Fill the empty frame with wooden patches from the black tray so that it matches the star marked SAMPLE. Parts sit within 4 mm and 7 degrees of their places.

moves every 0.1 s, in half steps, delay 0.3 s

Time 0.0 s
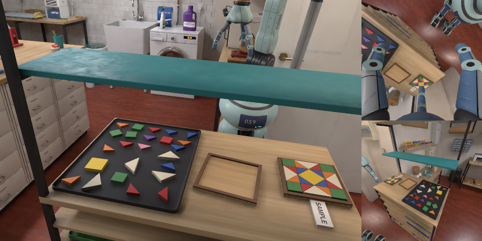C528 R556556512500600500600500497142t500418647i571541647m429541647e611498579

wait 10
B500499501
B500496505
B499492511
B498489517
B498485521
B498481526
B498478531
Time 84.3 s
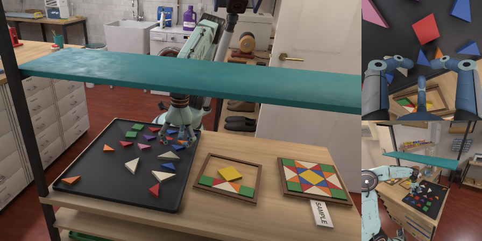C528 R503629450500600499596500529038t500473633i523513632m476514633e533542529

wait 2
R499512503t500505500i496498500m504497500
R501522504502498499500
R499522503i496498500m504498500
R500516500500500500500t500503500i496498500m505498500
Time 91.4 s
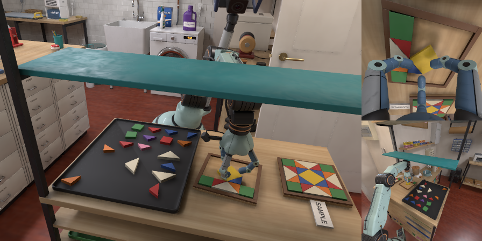C528 R542628416500600504564497577038t500473633i523513633m477513633e538559503

R420480607499532503500
R420488605501530502500
R419494606501530502500
R417498607500530500500
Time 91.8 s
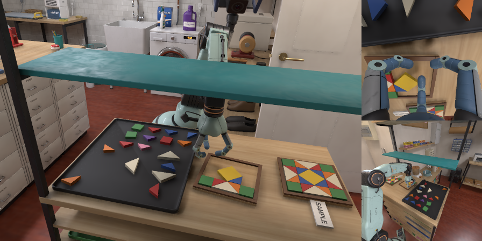C528 R525625438500600502579499561038t500473633i523513633m477513633e536545525

R422502604500530500500
R432512590501526502500
R444518572501522502500
R458520553501516502500
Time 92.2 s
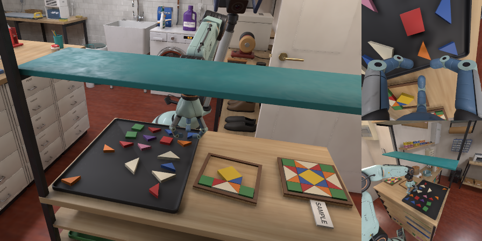C528 R508624461501600500591499542038t500473633i523513633m477513633e537539542

R471518536501510502500
R483512518
R493504507501502502500
hold
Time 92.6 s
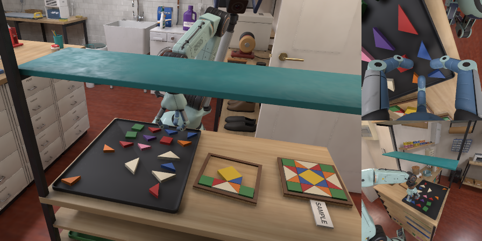C528 R498628476501600499596499528038t500473633i523513633m477513633e539538548

R500500500
hold
hold
hold
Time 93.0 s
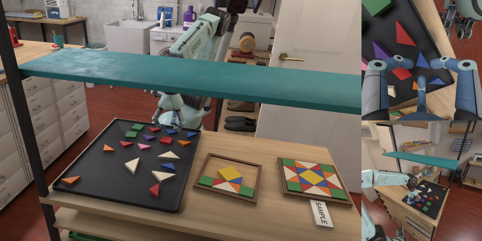C528 R496629478500600500597500526038t500473633i523513633m477513633e539538548

R500512500t500506500i495498500m505498500
R500522500
R500522500i495497500m505497500
R500518500t500503500i495497500m505497500
R500514500t500502500i495497500m505497500
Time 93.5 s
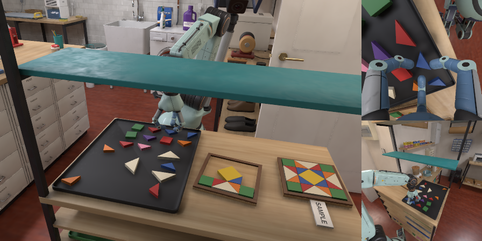C528 R496631478500600500597500526031t500477633i520512633m480512633e539538547

R500508500t500503500i495497500m505497500
Rt500504500i495497500m505497500
Rt500504500i500500499m500500499
Rt500500499i498499498m502499498
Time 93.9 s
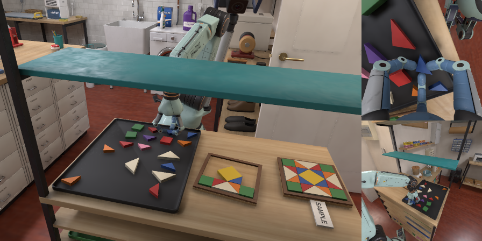C528 R496634478500600500597500526021t500480633i515509633m485509633e538538546

Rt500502498i495497497m505497497
R500494500t500503497i492495496m508496496
R500484500t500505497i491496495m509496495
R500474500
R502470496500502500500
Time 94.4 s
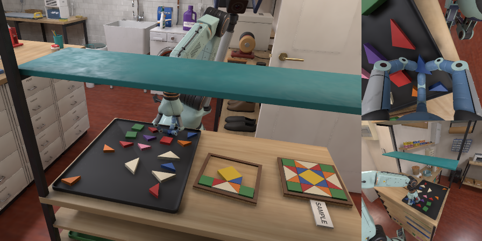C528 R496634478500600500597500526019t500481633i515508633m485508633e539538546

R509464485500506500500
R518464469502512499500
R530476451502518499500
R538490437500524500500
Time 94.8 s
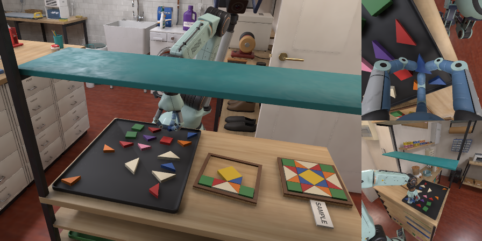C528 R497627476500600500597500524019t500481633i515508633m485508633e539538548

R547498419500530500500
R556500406500536500500
R560502401500538500500
R560502401499538498500
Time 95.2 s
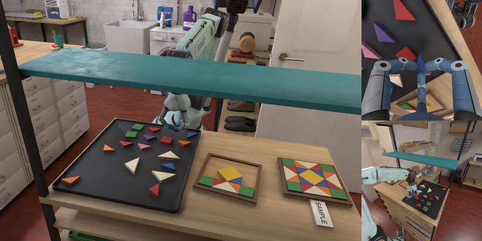C528 R504624463500600500600500507019t500481633i515508633m485508633e537539541

R559510400499538498500
R557518401497538499500
R558516402497536499500
R556510406499536498500
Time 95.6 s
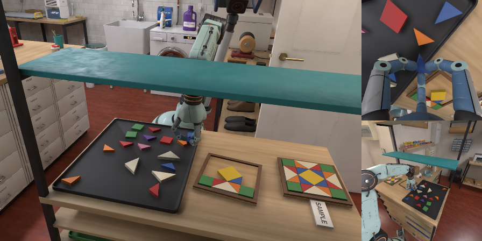C528 R517624441499600501598501478019t500481633i515508633m485508633e534545524

R551510414499532498500
R543512427497528499500
R532508446497520499500
R523506461499514498500
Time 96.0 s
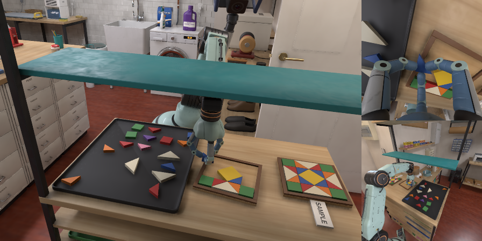C528 R529627421499600501589501454019t500481633i515508633m485508633e535555507

R514504477499510498500
R504502488
R502502496
hold
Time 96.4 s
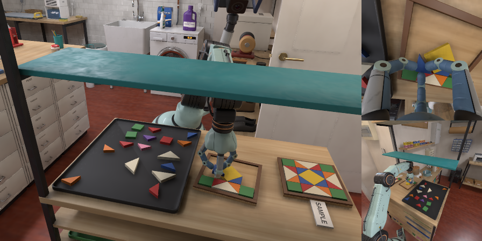C528 R534629412500600501582501443019t500481633i515508633m485508633e535562498

R500500500
hold
hold
hold
R500500500501500497500
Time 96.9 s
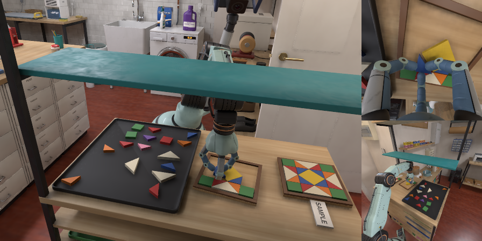C528 R534629411500600500582500443019t500481633i515508633m485508633e535563498

R499500498500502493500
hold
R499500498501500497500
R502502499
R500506500
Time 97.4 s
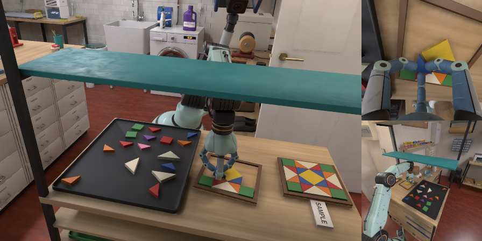C528 R534629411503600500582498442019t500481633i515508633m485508633e534563498

R501508502
R500508500
R503508498
R504506495
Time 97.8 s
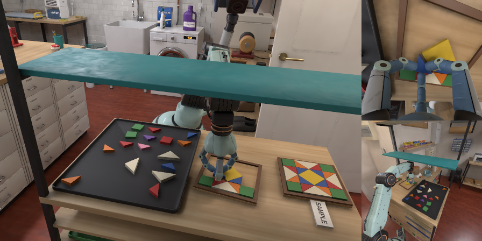C528 R534630411503600501582498442019t500481633i515508633m485508633e534563497

R506504494
hold
R502502499
hold
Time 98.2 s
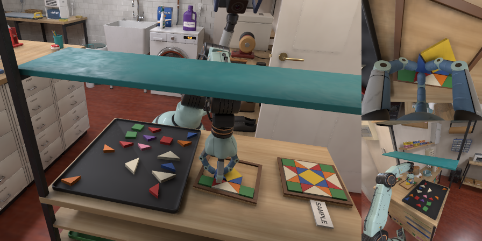C528 R535631410503600501582498442019t500481633i515508633m485508633e534564497

Ri492496495m510497494
Rt500504498i494497497m507498496
Rt500501499i498499499m502499499
Rt500499500i501501500m499501500
Rt500496500i503502500m497502500
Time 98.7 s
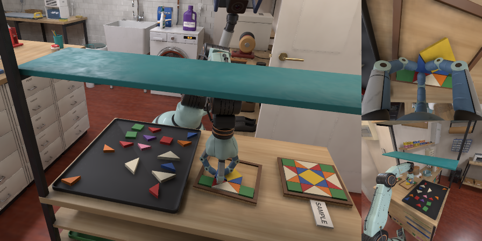C528 R535631410503600501582497442019t500481633i515508633m485508633e535564496

Rt500494500i506504500m494504500
Rt500492500i509505500m491505500
Rt500495500i507504500
Rm496503500
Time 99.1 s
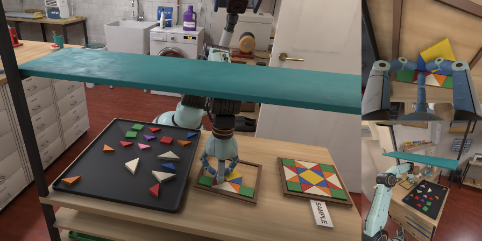C528 R535631410503600501582497442025t500478633i517510633m483509633e535564497

Ri501501500
hold
R500498500
R500490500
R497484502500502500500
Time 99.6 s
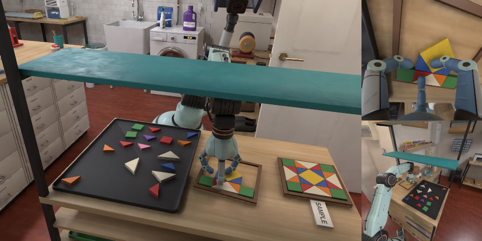C528 R535631410503600501582497442039t500473633i524514633m476514633e535564497

R480486510500508500500
R461490521500516500500
R440494532501524502500
R420496543501532502500
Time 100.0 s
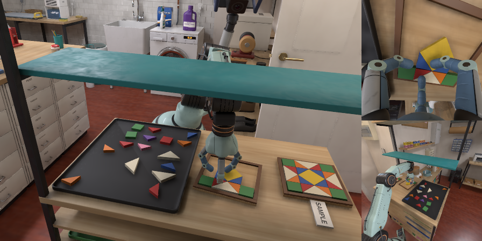C528 R534629411503600500580497440039t500473633i524514633m476514633e534563498

R402496552501540502500
R386496560501546502500
R381500563502548503500
R383502562502546503500
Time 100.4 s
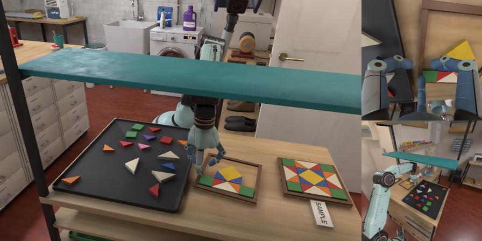C528 R517628420503600500564498423039t500473633i524514633m476514633e530556505

R380500562502548503500
R380494562502548503500
R381490563501548502500
R385486561501546502500
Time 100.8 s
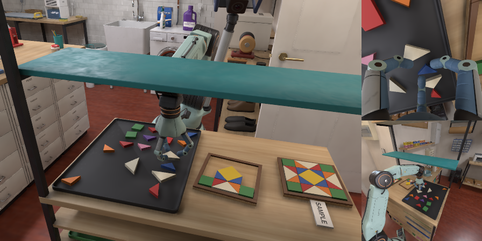C528 R491628434502600500533499405039t500473633i524514633m476514633e524550513

R397492555502542503500
R416502543502534503500
R437510532501524502500
R453516523501518502500
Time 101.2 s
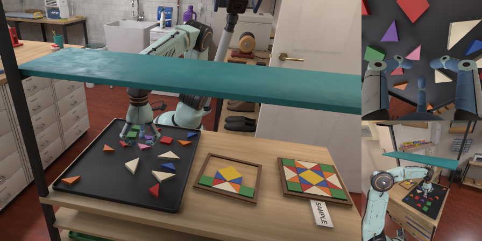C528 R467626448501600500498500400039t500473633i524514633m476514633e516548517

R475514514501510502500
R492506505501504502500
hold
R497500499
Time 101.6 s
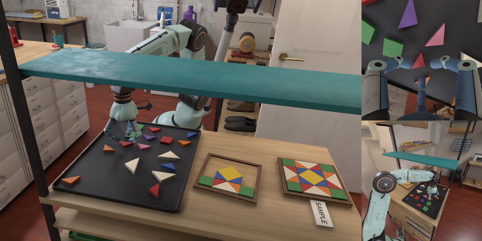C528 R456628454501600500484500401039t500473633i524514633m476514633e512548517

hold
R500500500
hold
hold
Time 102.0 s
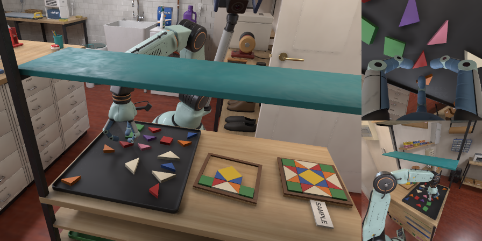C528 R456629454500600500484500401039t500473633i524514633m476514633e512548517

R500502500t500502500i498499500m502499500
R502512499t500506500i495497500m505497500
R504522499500502500500
R503522501t500504500i495497500m505497500
R500518500t500503500i495497499m505497499
R500512500t500503500i495497500m505497500
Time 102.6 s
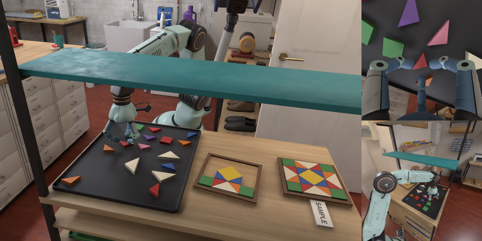C528 R456631454500600500483500401030t500477633i520512633m480512633e512548517

R500508500t500503500i495497500m505497500
Rt500504500i495497500m505497500
Rt500501500i498499500m505497500
R500502500t500501498i497498497m503498497
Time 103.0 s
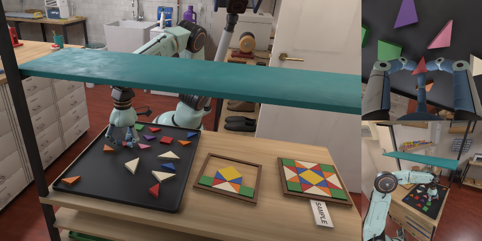C528 R456634454500600500483500401019t500481633i515508633m485509633e512549516

R500502500t500503497i494497495m506497495
R500494500t500505496i492495493m508496493
R500484500t500504497i493496495m506496495
R500474500t500505498
R503470498
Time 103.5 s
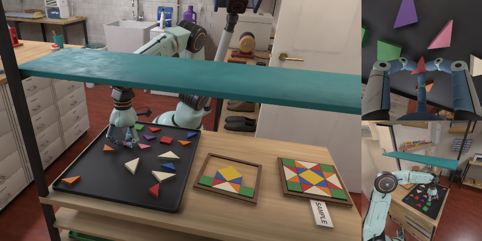C528 R456633454500600500483500401018t500481632i514508633m487508633e512549516

R518464491500504500500
R535464484500510500500
R556480473500516500500
R572502465500520500500
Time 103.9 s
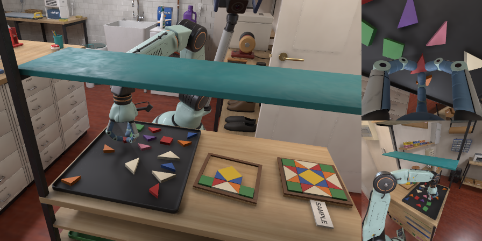C528 R458627453500600500482500402018t500481633i514508633m486508633e513548518

R590512455500524500500
R603516449500528500500t500506496i493495495m507495495
R611514447499532498500
R613510445499532498500
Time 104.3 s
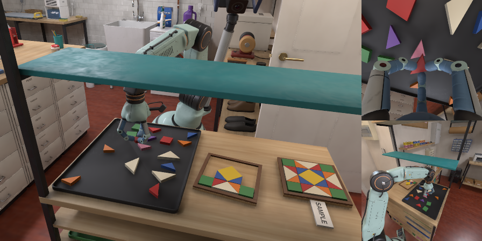C528 R473626445499600500467500405018t500481633i514508633m486508633e519547517

R608506446499530498500
R610504445499530498500
R611498447499532498500
R611496447499532498500
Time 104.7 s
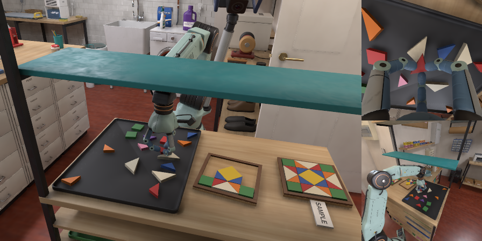C528 R497628433499600500446500416018t500481633i514508633m486508633e526550513

R610500445501530497500
R610502445499530498500
R611502447500532500500
R609498448499530498500
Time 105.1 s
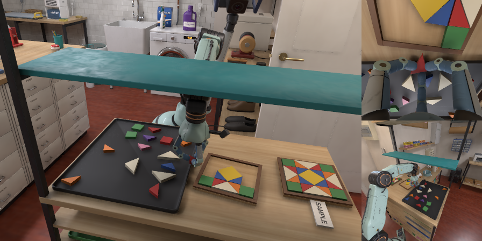C528 R521628421500600500428500430018t500481633i514508633m486508633e532555506

R595494452499526498500
R581494459499524498500
R560502471499518498500
R543510479499512498500
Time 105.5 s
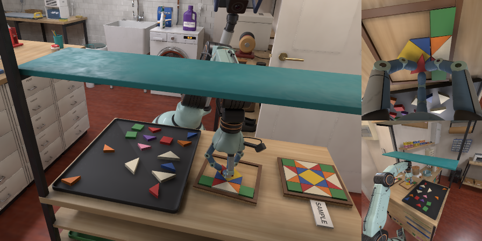C528 R544627409499600500415500448018t500481633i514508633m487508633e538566496

R525510486
R510506493500502500500
R503502498
hold
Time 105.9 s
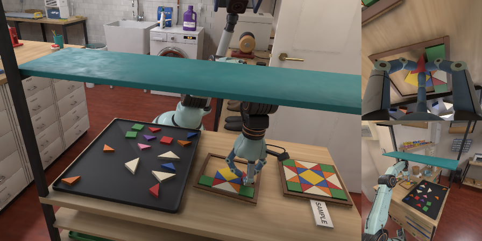C528 R554628404500600500410500457018t500481633i514508633m487508633e542574490

R500500500499500498500
hold
Ri493494495m506495496
hold
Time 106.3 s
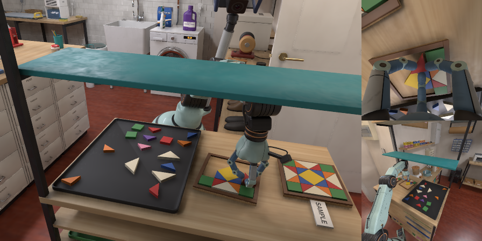C528 R555629404500600500410500457018t500481633i514508633m487508633e542574489

hold
R500500500502500499500
R497500499504502499500
R496502498504502499500
hold
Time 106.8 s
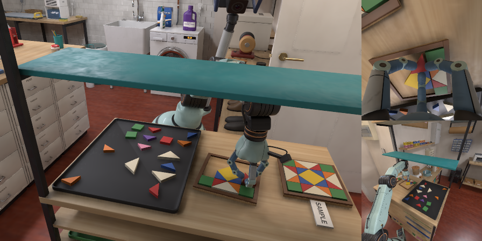C528 R555629404500600500410500457018t500481633i514508633m486508633e542574489

R500502500502500499500
R500506500
R499510498
R497506499
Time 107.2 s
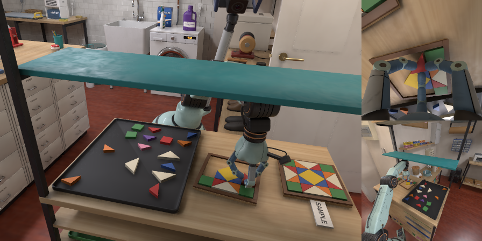C528 R554629403501600502409502458018t500481633i514508633m486508633e541577487

R496504501
R497504499
R499506498
hold
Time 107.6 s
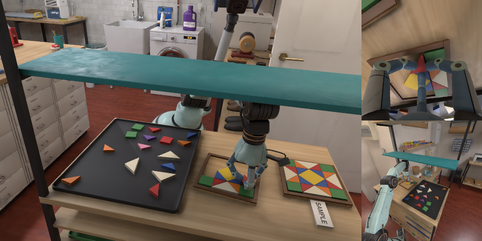C528 R554630403501600503409502458018t500481633i514508633m486508633e541577487

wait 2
Rt500504498i496496497m504497498
Rt500501499i499499499m501499499
Rt500498500i501501500m499501500
Rt500496500i503502500m497502500
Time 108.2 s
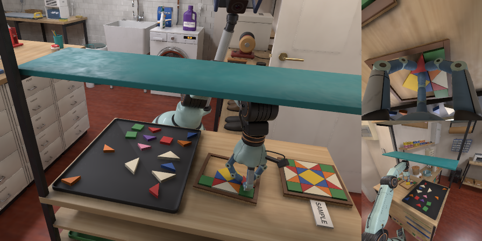C528 R554631403501600503409502458018t500481633i514508633m486508633e541577487

Rt500493500i507504500m492504500
Rt500493500i509505500m491505500
Rt500496500
hold
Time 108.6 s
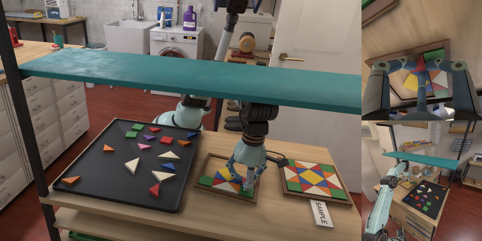C528 R554631403501600502409502458022t500478633i515509633m485509633e541577487

R500498500
R500490500
R496482505500498500500
R485480517500492500500
